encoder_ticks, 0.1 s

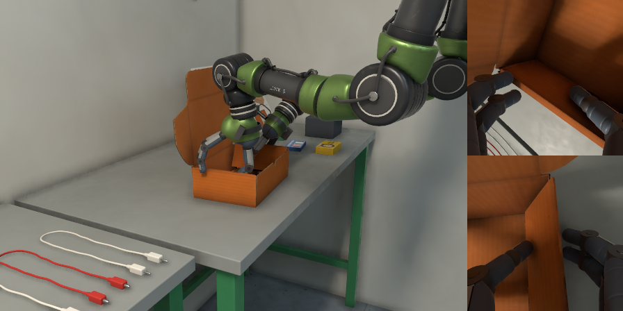R joints -9 -1 90 44 -61 69, 561 -84 47, 56 5 -83, 9 -100 0, 32, tips 0 -22 145, 12 27 146, -12 26 146. L joints -13 8 91 8 -109 37, 539 138 71, 42 17 -89, -82 -35 -46, 60, tips 0 37 145, 12 -44 145, -12 -35 147. Torso joints 710. Base. Camera 39 954 387, 47 -84 -28, -87 -49 -1
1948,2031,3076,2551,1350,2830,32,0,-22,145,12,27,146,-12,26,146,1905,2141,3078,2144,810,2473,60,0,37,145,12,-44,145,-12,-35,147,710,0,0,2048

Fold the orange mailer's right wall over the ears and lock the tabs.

1949,2034,3074,2551,1347,2830,15,0,-17,144,12,25,146,-12,25,146,1911,2153,3047,2152,804,2468,45,0,37,145,12,-1,138,-12,-36,147,708,0,0,2048
